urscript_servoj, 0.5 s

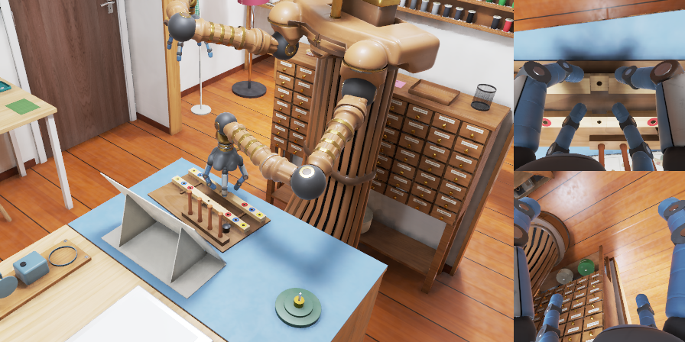R joints 6 103 81 117 75 93 -163, 321 -691 321, 1 0 -100, -78 -63 -1, 195, tips 0 -110 179, 109 0 179, 0 109 179, -109 0 179. L joints 36 73 -96 122 72 -94 56, 520 48 62, 0 0 -100, -86 51 0, 66, tips 0 43 179, 43 0 179, 0 -43 178, -43 0 179. Torso joints 353. Base. Camera 1245 1352 1204, -45 -68 -58, -85 52 5
servoj([0.0993, 1.7994, 1.4092, 2.0367, 1.3050, 1.6161, -2.8384]) # right
rq_move(0) # right
set_thumb([0.000, -0.110, 0.179]) # right
set_index([0.109, 0.000, 0.179]) # right
set_middle([0.000, 0.109, 0.179]) # right
set_ring([-0.109, 0.000, 0.179]) # right
servoj([0.6281, 1.2665, -1.6842, 2.1244, 1.2516, -1.6381, 0.9707]) # left
rq_move(169) # left
set_thumb([0.000, 0.043, 0.179]) # left
set_index([0.043, 0.000, 0.179]) # left
set_middle([0.000, -0.043, 0.178]) # left
set_ring([-0.043, 0.000, 0.179]) # left
set_torso([0.353])
set_base([0.000, 0.000, 0.0000])

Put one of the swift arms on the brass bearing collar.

servoj([0.6341, 1.2330, -1.7288, 2.1021, 1.1984, -1.6110, 0.9556]) # left
set_thumb([0.000, 0.043, 0.178]) # left
set_index([0.044, 0.000, 0.179]) # left
set_base([0.000, 0.000, -0.0001])
